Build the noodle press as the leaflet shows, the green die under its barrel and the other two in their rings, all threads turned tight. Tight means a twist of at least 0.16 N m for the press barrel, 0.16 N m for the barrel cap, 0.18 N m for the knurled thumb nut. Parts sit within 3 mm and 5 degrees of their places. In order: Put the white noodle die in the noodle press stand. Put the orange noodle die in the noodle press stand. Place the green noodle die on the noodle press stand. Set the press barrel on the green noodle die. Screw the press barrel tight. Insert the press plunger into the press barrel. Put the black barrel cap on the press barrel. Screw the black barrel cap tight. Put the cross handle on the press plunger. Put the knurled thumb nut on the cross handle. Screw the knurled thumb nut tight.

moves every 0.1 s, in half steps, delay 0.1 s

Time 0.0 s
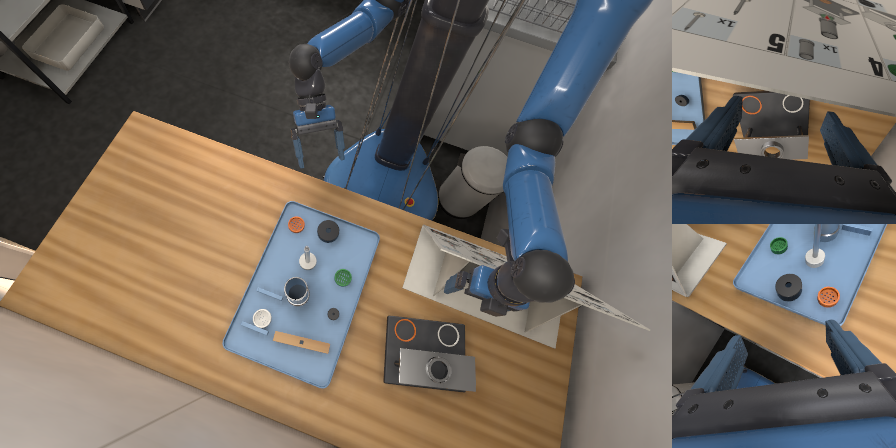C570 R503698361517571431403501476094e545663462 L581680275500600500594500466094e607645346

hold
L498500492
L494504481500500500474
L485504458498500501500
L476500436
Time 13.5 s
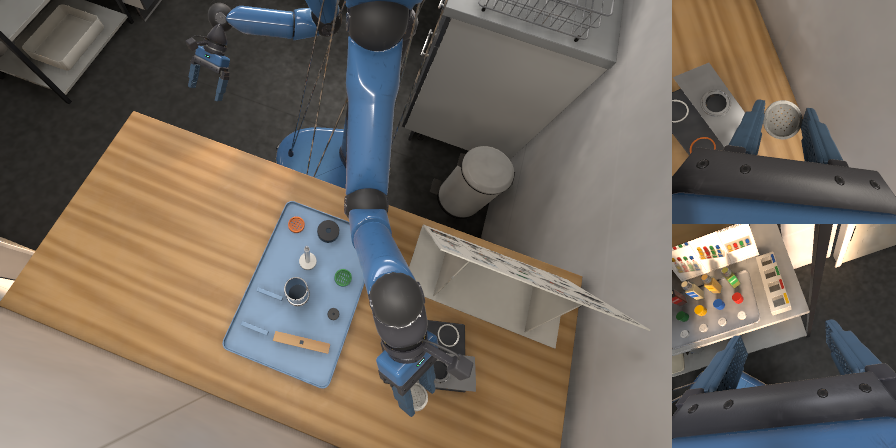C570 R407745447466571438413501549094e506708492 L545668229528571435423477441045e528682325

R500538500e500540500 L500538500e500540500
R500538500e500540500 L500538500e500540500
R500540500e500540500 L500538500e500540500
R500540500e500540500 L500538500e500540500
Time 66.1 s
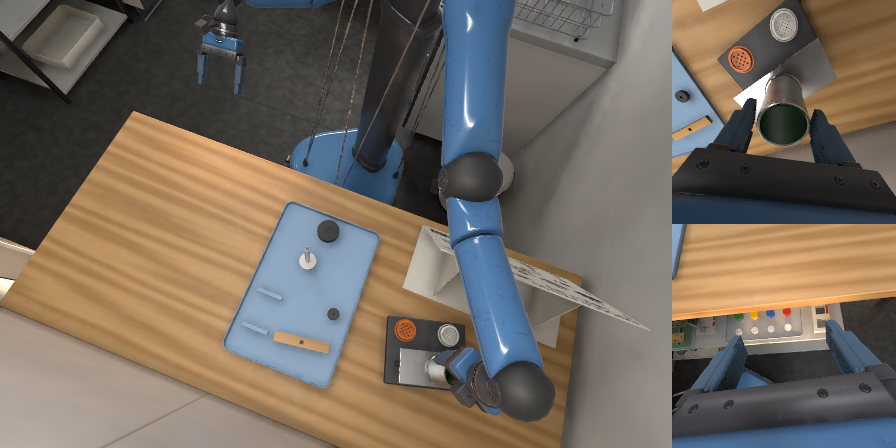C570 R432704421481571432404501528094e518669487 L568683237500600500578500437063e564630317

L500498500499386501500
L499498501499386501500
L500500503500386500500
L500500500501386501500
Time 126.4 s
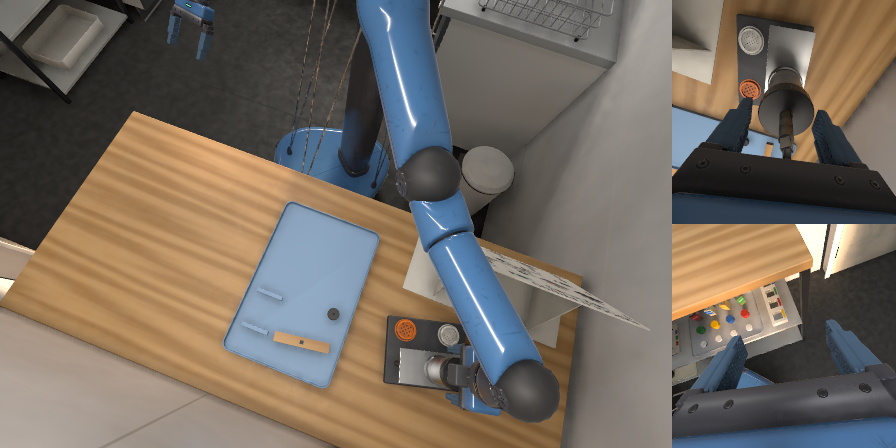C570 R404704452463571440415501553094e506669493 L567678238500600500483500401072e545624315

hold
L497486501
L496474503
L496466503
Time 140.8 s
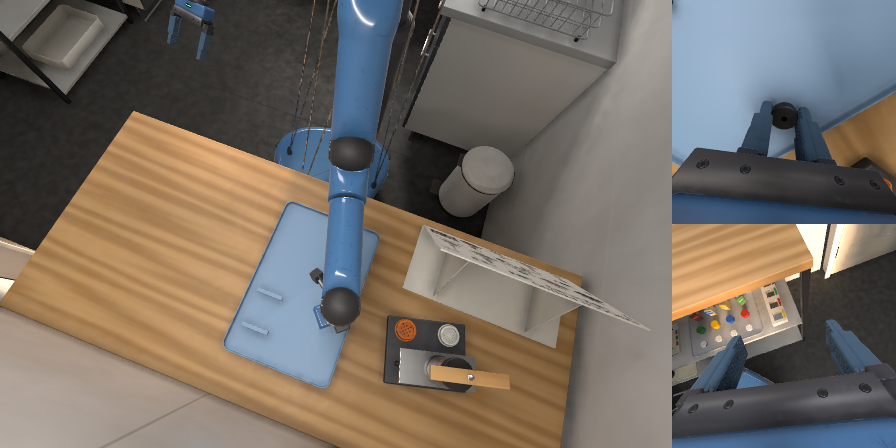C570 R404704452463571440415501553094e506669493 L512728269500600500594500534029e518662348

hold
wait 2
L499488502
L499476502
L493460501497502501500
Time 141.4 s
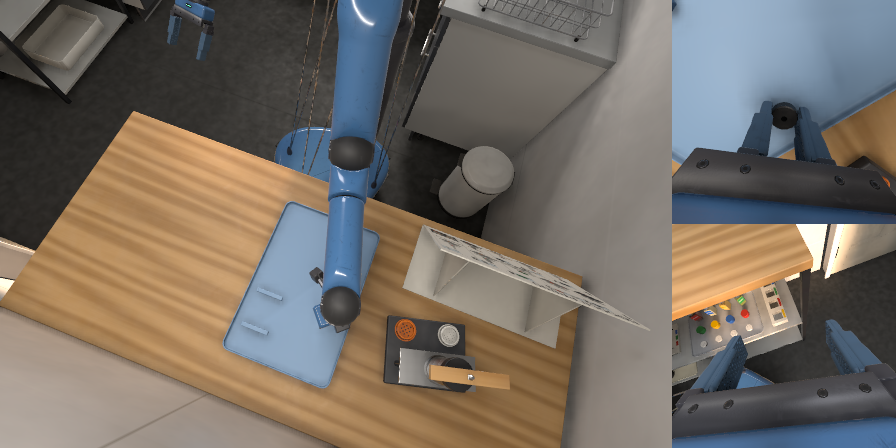C570 R404704452463571440415501553094e506669493 L512726269500600500594500534029e518662349

L483446502495504504500
L463428506490508506500
L444414509484514510500
L427410514480518512500
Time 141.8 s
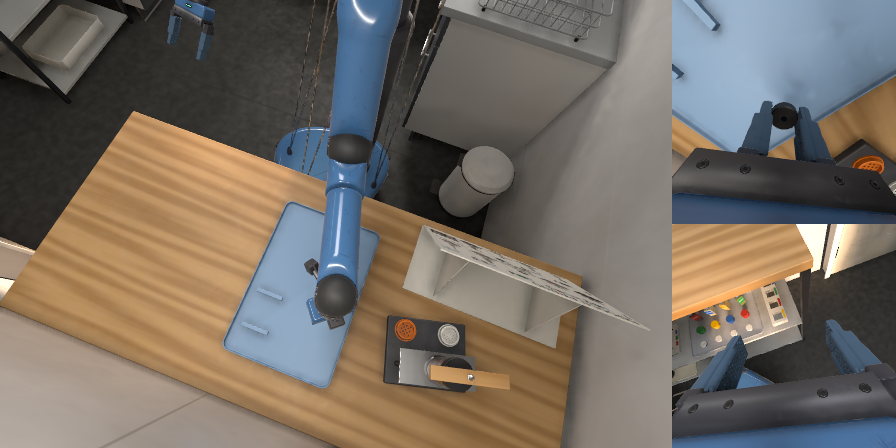C570 R404704452463571440415500553094e506669493 L504711270495600492596507527029e517665353

L420410515477518513500
L417410516473518513500
L417410516471520512500
L418408519471522512500
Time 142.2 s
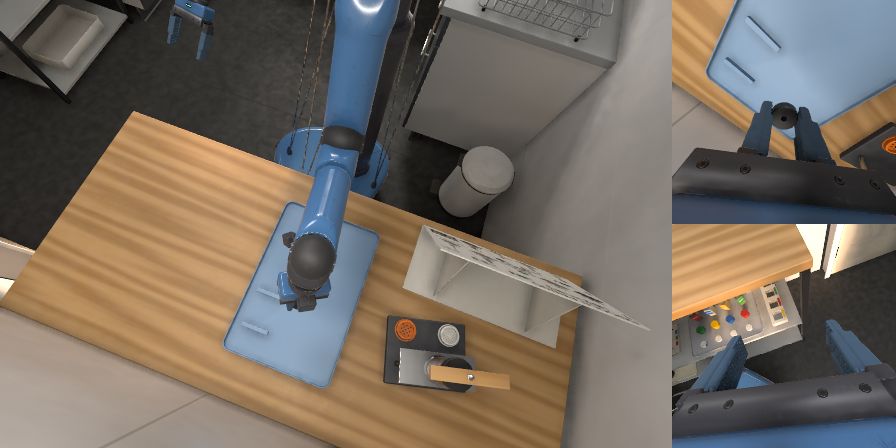C570 R404704452463571440415500553094e506669493 L486691274484595474597520511029e514667360

L420408519469520511500
L424404521467520512500
L427402523467520512500
L431400525468518510500
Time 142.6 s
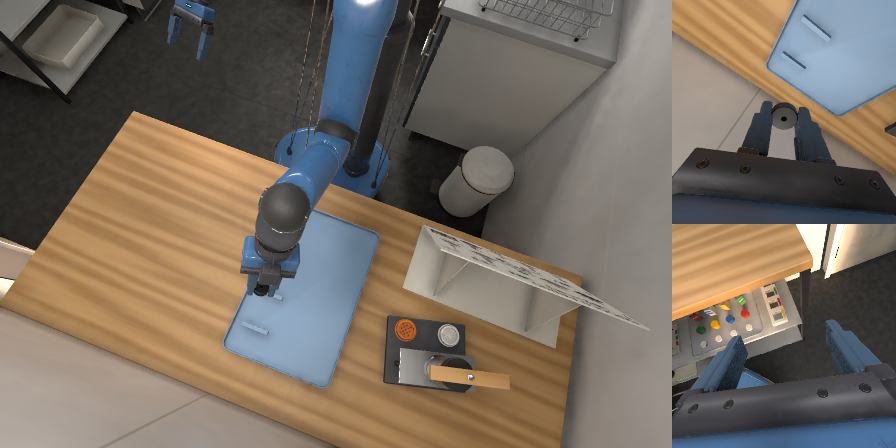C570 R404704452463571440415500553094e506669493 L469669278471584455595528490029e510668364

L430400527470516509500
L426404529474514507500
L426412529479512505500
L443438522488508505500
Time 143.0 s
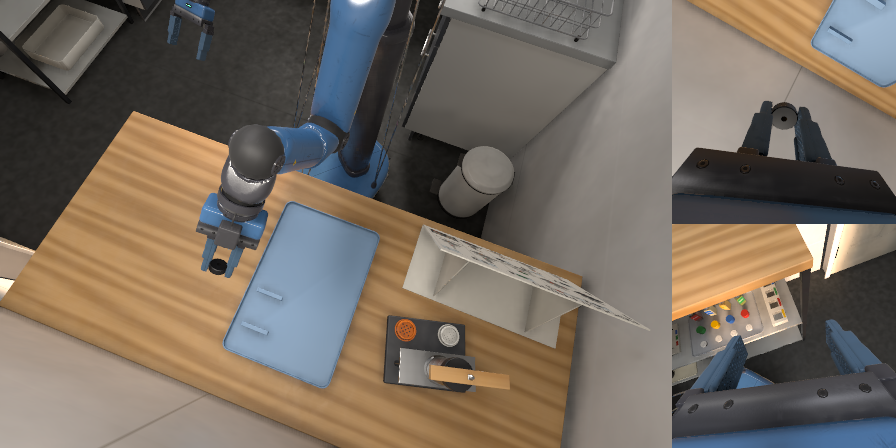C570 R404704452463571440415500553094e506669493 L453648285461572443592529474029e503667362

L463466515
L481486506
hold
hold
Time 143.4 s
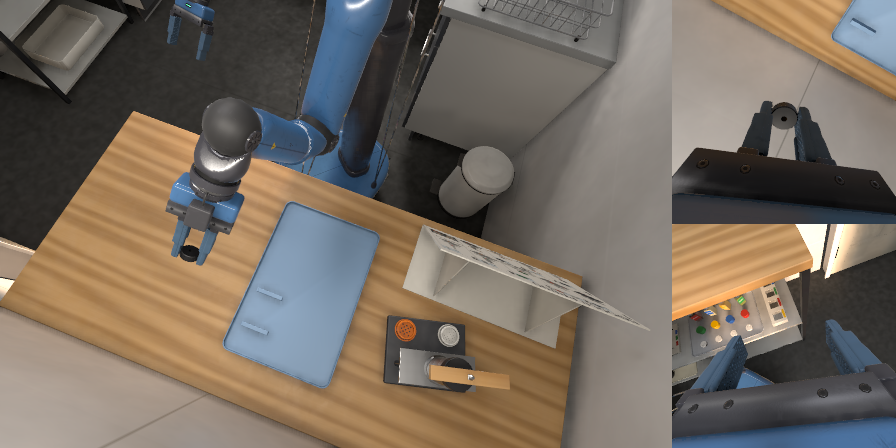C570 R404704452463571440415501553094e506669493 L448644287459571442591530472029e500665361

hold
hold
B499502506
B497506516
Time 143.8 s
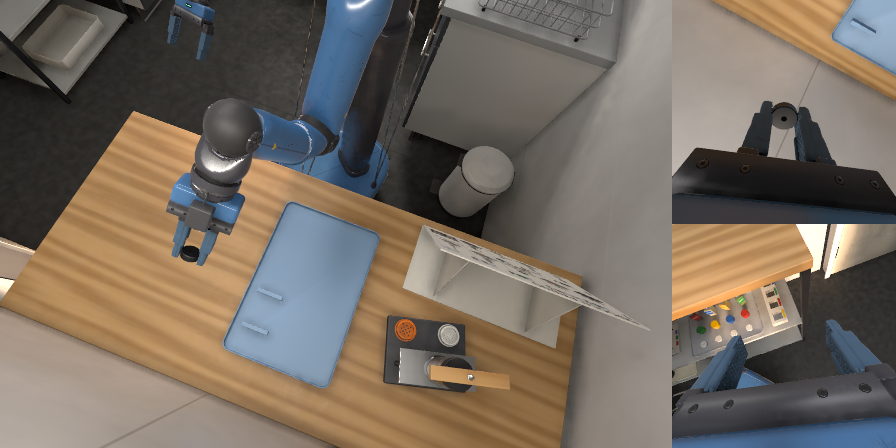C570 R404704451463571439415501552094e506669492 L449644286460571442592530473029e501665361

B494511528
B492515539
B490519549
B488523557
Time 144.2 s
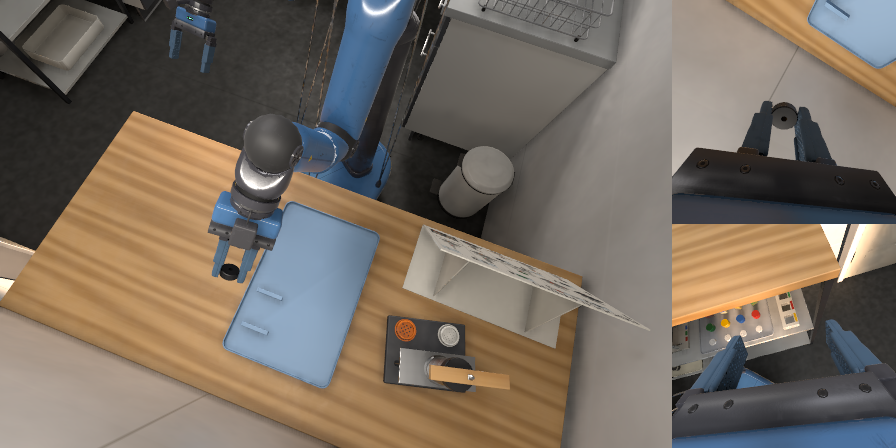C570 R411704434471571436409501542094e506669486 L474644275467571438594530484029e517665355

B486525564
B485526570
B484527574
L503496503 B483528577
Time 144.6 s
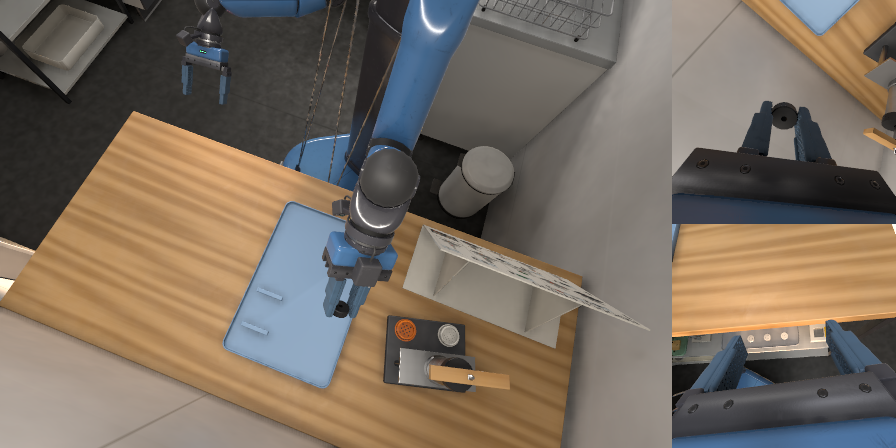C570 R428704404485571431402501522094e510669476 L523644262481571432595530504029e548665350

B483529576
B484528574
B484527571
L498498501499500498500 B485525567
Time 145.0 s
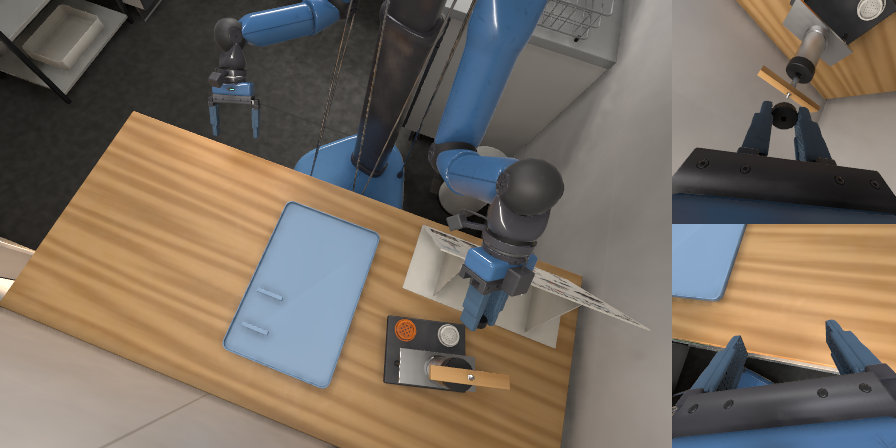C570 R453704377501571429400500499094e517669466 L579644260496571430592530525029e582665351

B488522559
L496498505 B490519550
B492515541
B494511531
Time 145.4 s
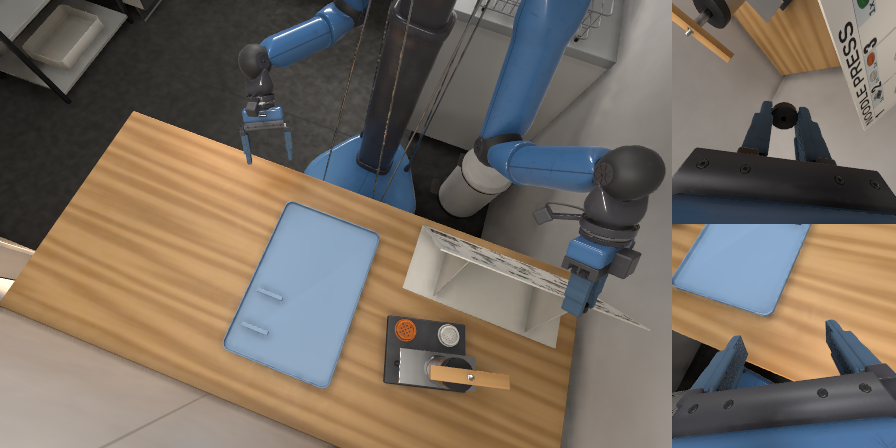C570 R474704362512571430401500483094e522669460 L616644267508571430587530540029e605665357

B496507519
hold
hold
hold
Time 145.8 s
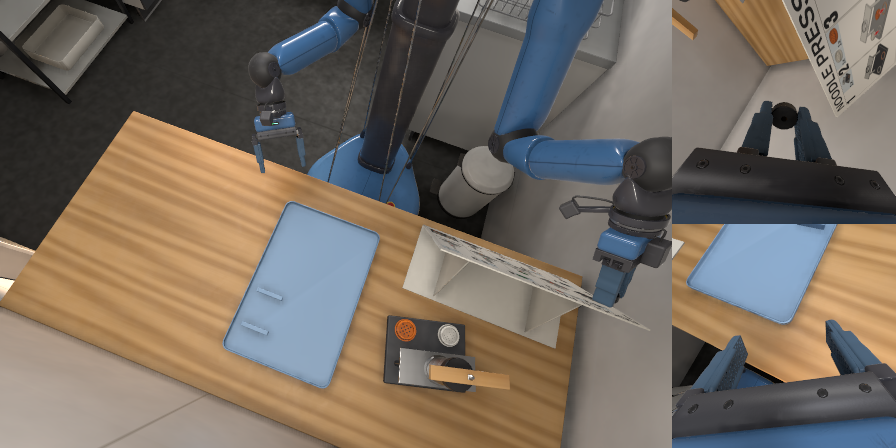C570 R478704360514571431402500480094e523669459 L624644270510571430586530543029e610665359

hold
hold
hold
L495490491501496504500
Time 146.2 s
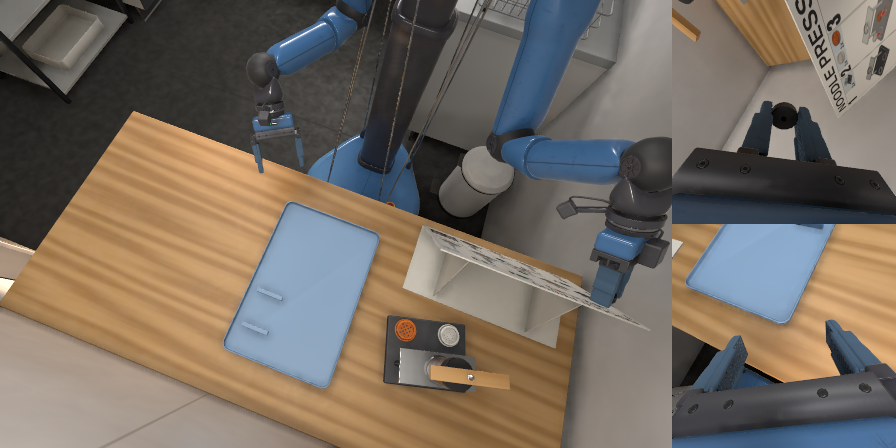C570 R478704359515571431402501480094e523669459 L623644269511571430586529543029e610665359

L481484477502490512500
L460490446507476525500
L443502420508464535500
L432512409510458541500
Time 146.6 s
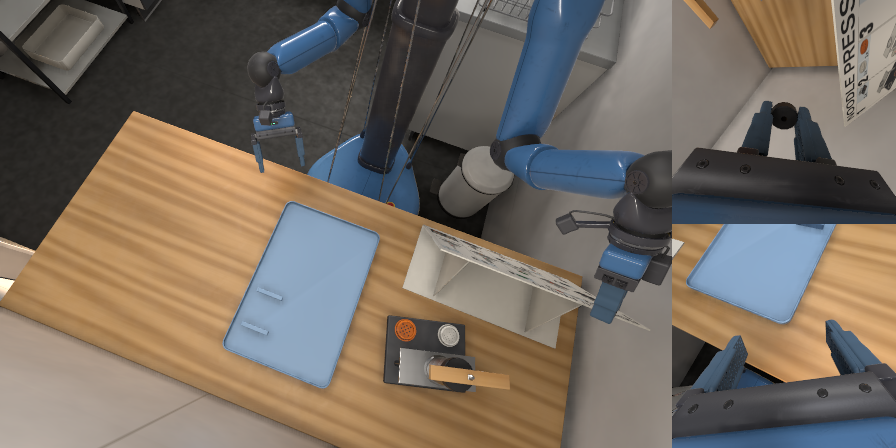C570 R478704360515571431402500480094e524669459 L616642258509575435571541558029e607659348

L433518411510454541500
L436518414508452542500
L436518419509452544500
L437520422509450544500
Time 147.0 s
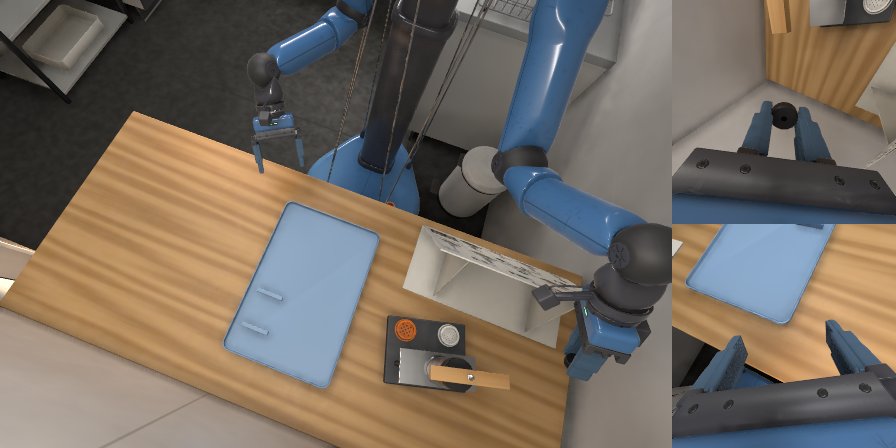C570 R478704359515571431402500480094e523669459 L601647239506583444530552580029e601648334

L436520425509446544500
L436520433513440544500
L439516447517436543500
L441510470523432541500
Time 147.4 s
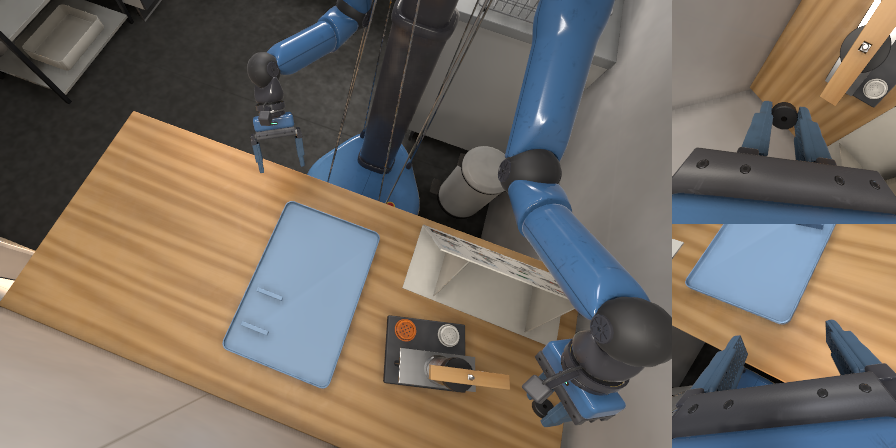C570 R478704359515571431402501480094e523669459 L587651224501589455475544586029e595634322

L446506496530428536500
L452498532537426527500
L457494559543428519500
L463498570542438511500
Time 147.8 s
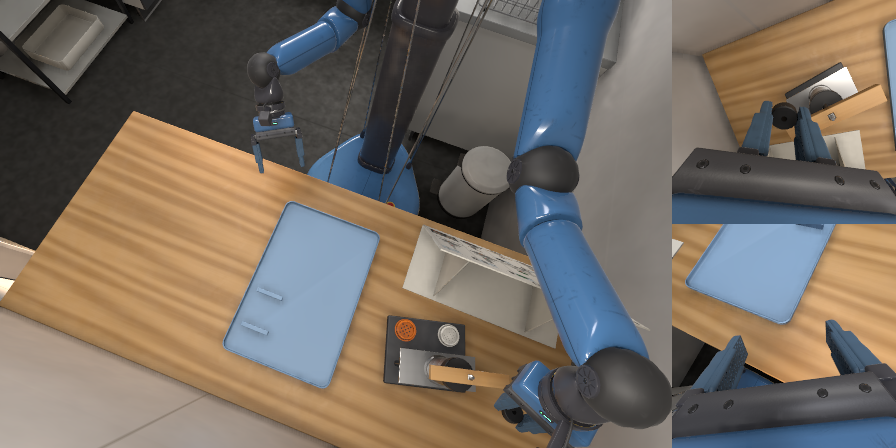C570 R478704359515571431402501480094e523669459 L576651229499598481425512565029e590620315

L472504565535452505500
L481512543523470500500
L488518519512486498500
L494512506
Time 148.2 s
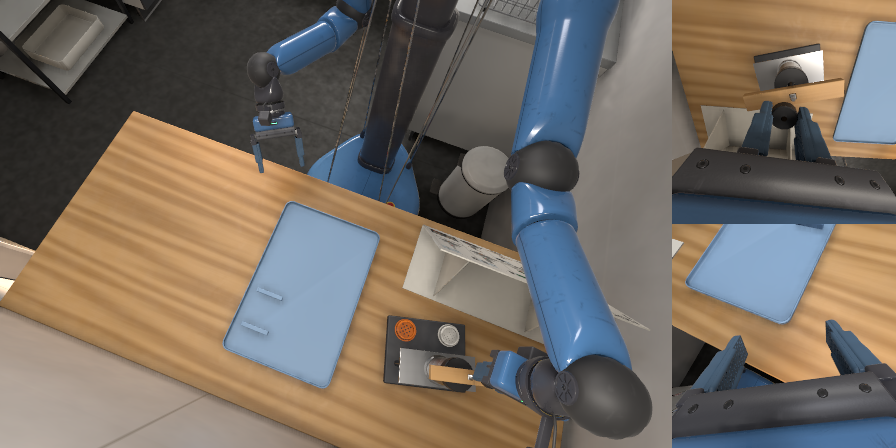C570 R478704360515571431402501480094e523669459 L571654239500600499411501545029e587618315

hold
hold
hold
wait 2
L503500501
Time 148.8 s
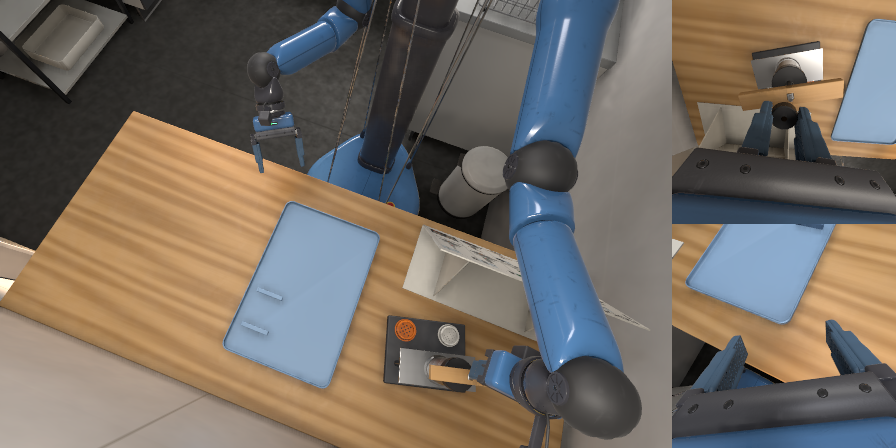C570 R478704360515571431402501480094e523669459 L571654239500600499411501545029e587618315

hold
hold
hold
L492504496501498502500
L485510493
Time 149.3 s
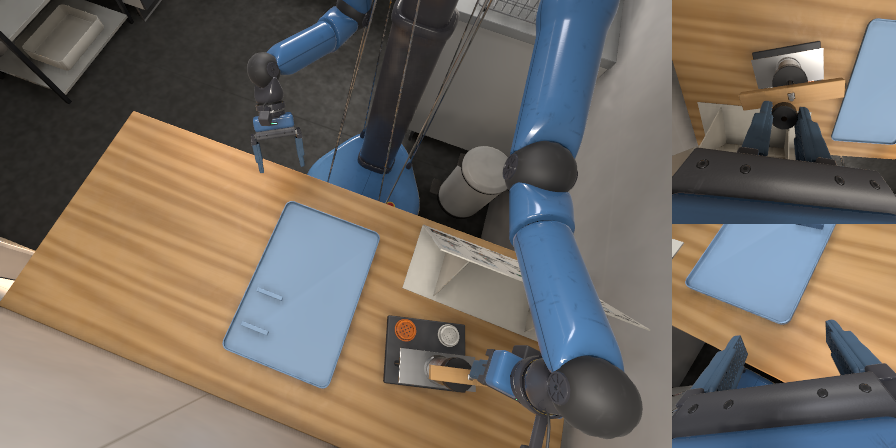C570 R478704360515571431402501480094e523669459 L571655239500600500410500544029e587617315

L485514495
L490514497
L495514498
L499512498
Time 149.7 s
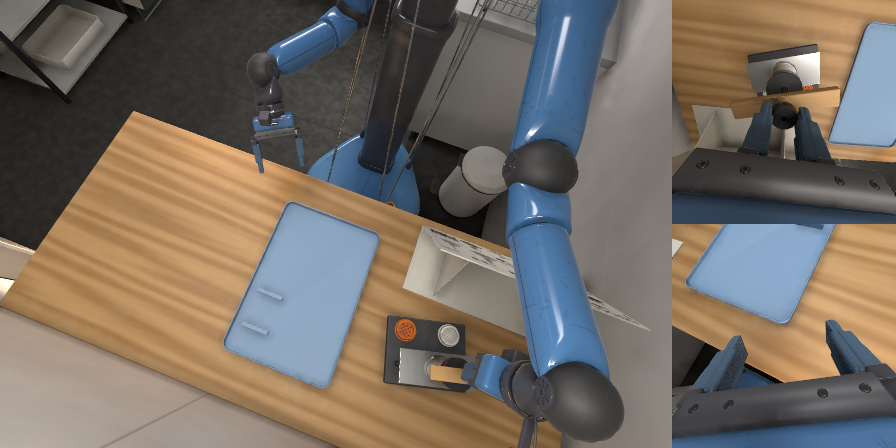C570 R478704359515571431402501480094e523669459 L568658238500600500410500544029e586616314

L500508500
L501506502
L501506502
L500506500
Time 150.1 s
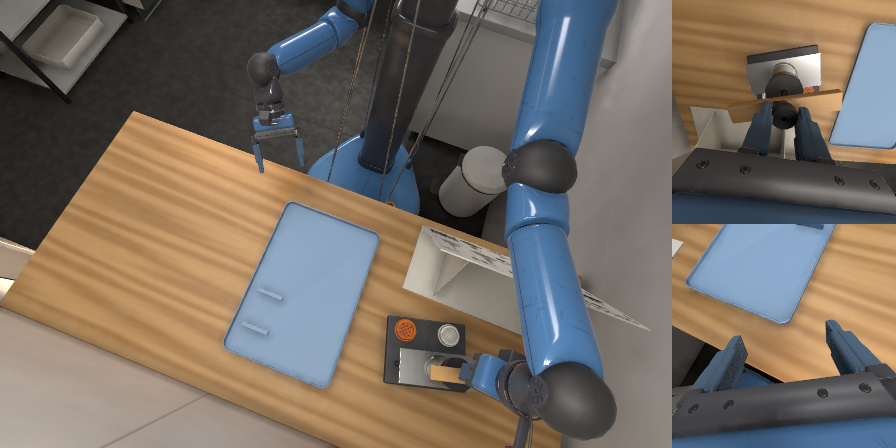C570 R478704360515571431402501480094e523669459 L568660238500600500410500544029e586617315

hold
hold
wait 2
R506490487499500498500 L500504500
R515482469498500494460 L500506500500506500500
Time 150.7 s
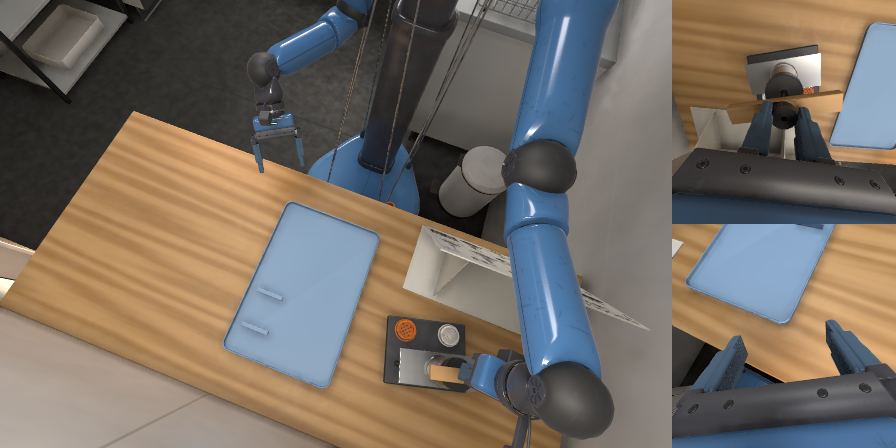C570 R478704359515571431402501480094e523669458 L568660238500600500410500544029e586617315

R531476436494500487460 L500506500500534500500
R545472404491500480460 L502508499500566500500
R551470391489498474500 L501508497500592500500
R552472389486498473500 L501508497500608500500
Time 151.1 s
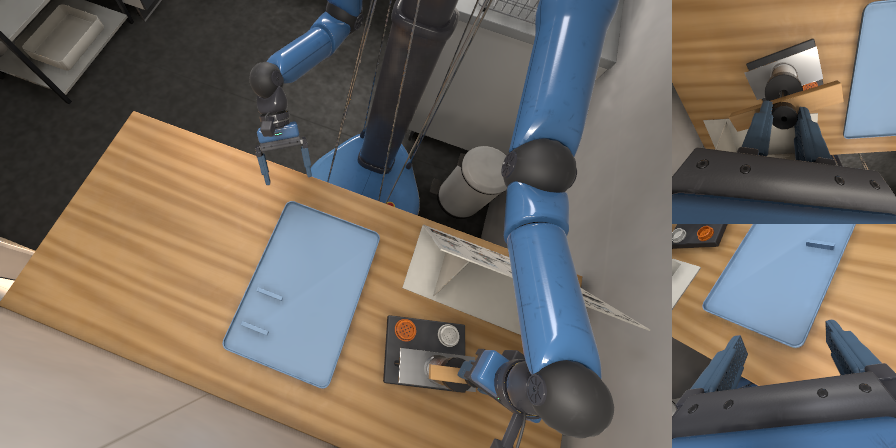C570 R486698343522565427403511480086e512672452 L568660238500600499431500572029e586617315

R554474388486498471460 L501508497500614500500
R559474389486498471460 L501508497500616500500
R559474390486500471460 L501508497500616500500
R561472394488500470464 L499508498500616500500
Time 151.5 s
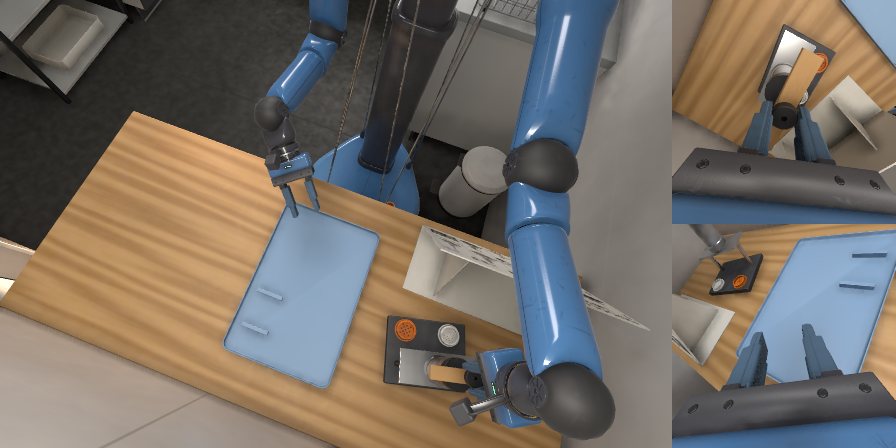C570 R498693319536551422407529476029e504674437 L568660238499600500510500600029e586616314

R563470395487500469500 L499508498500616500500
R566468397487500469500 L499508498500616500500
R567466400489500468500 L499508498500616500500
R570462404493502467500 L500508500500616500500
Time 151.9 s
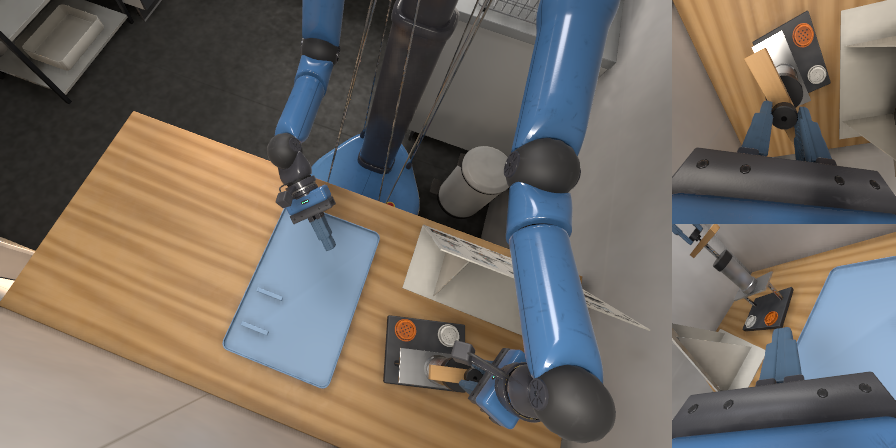C570 R513686296546534418416548473000e501672420 L568660238499600500583500556029e586615314

R572460407494502466500 L500508500499614503500
R572458409496502465500 L500508500501614502500
R573454413500504464500 L500508500500616500500
R574452415503504465500 L498508501500616500500
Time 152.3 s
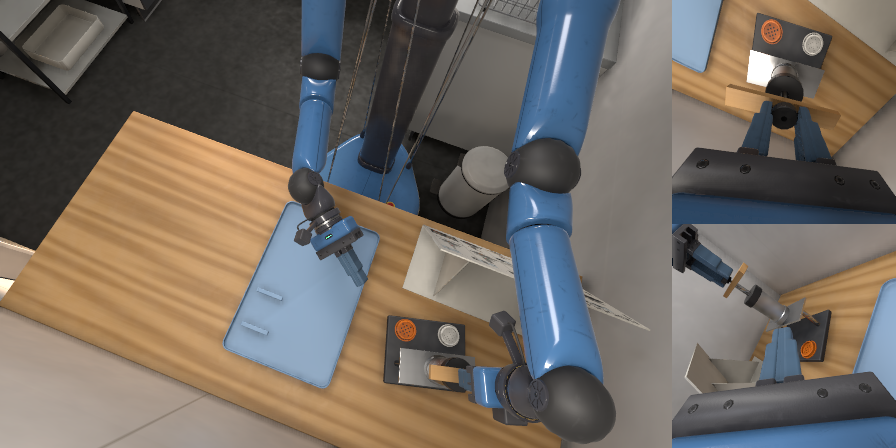C570 R529677276552518417431567472000e503667403 L568660237499600501596501473029e585615314

R575452417505504466500 L498508501500616500500
R574452419506504468500 L500508500500616500500
R563460431506504475500 L501508502501616502500
R549470447505502483500 L501508502500616500500
